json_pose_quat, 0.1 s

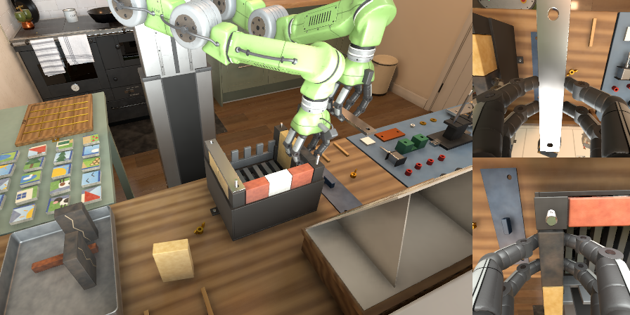R 518 200 154, 0 0 -100, -1 -100 0, 21, tips 18 -18 146, 18 19 146, -18 19 146, -18 -18 146. L 483 339 238, 0 0 -100, 1 100 0, 26, tips 18 21 146, 18 -21 146, -18 -21 146, -18 21 146. Base. Camera 979 -189 631, -71 29 -64, 39 92 -1
{"right": {"position": [0.518, 0.200, 0.154], "rotation": [0.000, 1.000, -0.003, 0.001], "gripper": 0.021, "thumb": [0.018, -0.018, 0.146], "index": [0.018, 0.019, 0.146], "middle": [-0.018, 0.019, 0.146], "ring": [-0.018, -0.018, 0.146]}, "left": {"position": [0.483, 0.339, 0.238], "rotation": [0.000, -0.006, -1.000, 0.001], "gripper": 0.026, "thumb": [0.018, 0.021, 0.146], "index": [0.018, -0.021, 0.146], "middle": [-0.018, -0.021, 0.146], "ring": [-0.018, 0.021, 0.146]}, "base": [0.000, 0.000, 0.000]}

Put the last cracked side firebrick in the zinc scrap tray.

{"right": {"position": [0.520, 0.198, 0.167], "rotation": [0.001, 1.000, -0.003, 0.001], "gripper": 0.006, "thumb": [0.018, 0.000, 0.139], "index": [0.018, -0.007, 0.134], "middle": [-0.018, -0.006, 0.135], "ring": [-0.018, 0.007, 0.135]}, "left": {"position": [0.484, 0.339, 0.239], "gripper": 0.011, "thumb": [0.018, 0.004, 0.139], "index": [0.019, 0.005, 0.135], "middle": [-0.017, 0.005, 0.134], "ring": [-0.017, -0.006, 0.134]}}
